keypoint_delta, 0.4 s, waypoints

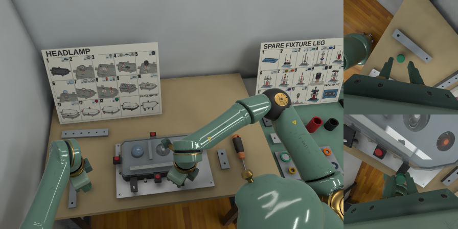R 64 822 314, -1 100 1, 58 0 81, 25. L -261 838 301, -1 100 -1, -54 0 84, 40. Base. Camera 902, 3 82 57, 100 -4 0

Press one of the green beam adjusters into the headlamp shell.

R500508500506500532494500468 L501499499500500501500501501 B500500501
